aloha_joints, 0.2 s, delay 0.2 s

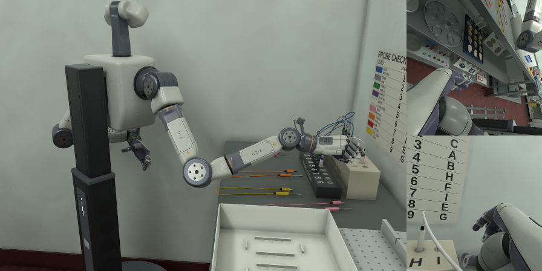R joints -6 37 45 93 0 -38 58, 444 -779 163, 64 -42 -65, 10 -79 61, 26, tips 15 21 125, 15 80 126, 7 44 74, -10 40 66, -21 39 60. L joints -35 16 -11 125 79 -93 18, 98 27 15, -83 -56 -4, -51 73 46, 96, tips 15 12 123, 21 -106 124, 4 -106 125, -13 -107 122, -28 -104 102. Torso joints 769. Base. Camera -656 -1246 591, 64 70 -31, 74 -67 1
[-0.603, 0.282, -0.200, 2.182, 1.374, -1.619, 0.312, 1.00, 0.015, 0.012, 0.123, 0.021, -0.106, 0.124, 0.004, -0.106, 0.125, -0.013, -0.107, 0.122, -0.028, -0.104, 0.102, -0.100, 0.647, 0.784, 1.631, -0.008, -0.658, 1.018, 0.27, 0.015, 0.021, 0.125, 0.015, 0.080, 0.126, 0.007, 0.044, 0.074, -0.010, 0.040, 0.066, -0.021, 0.039, 0.060, 0.769, 0.000, 0.000, 0.000]

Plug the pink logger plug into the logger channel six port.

[-0.603, 0.282, -0.200, 2.181, 1.374, -1.619, 0.311, 1.00, 0.015, 0.012, 0.123, 0.021, -0.106, 0.124, 0.004, -0.106, 0.125, -0.013, -0.107, 0.122, -0.028, -0.104, 0.102, -0.208, 0.576, 0.788, 1.594, -0.302, -0.267, 0.875, 0.13, 0.016, 0.032, 0.123, 0.016, 0.066, 0.124, 0.007, 0.044, 0.074, -0.010, 0.040, 0.066, -0.021, 0.039, 0.059, 0.769, 0.000, 0.000, 0.000]
